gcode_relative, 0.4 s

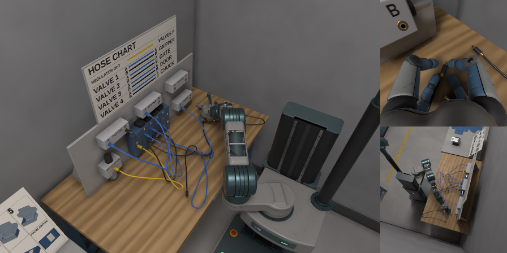R -373 -588 31, -50 -61 -62, -27 78 -56, 38, tips 0 -29 157, 28 0 157, 0 28 157, -28 0 157. Base. Camera 788 41 1146, -62 -39 -69, -54 84 1

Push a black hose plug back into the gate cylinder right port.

G91 G1 X-6.7 Y-7.8 Z26.4 A0.1 B-0.1 C-9.5 S38.4
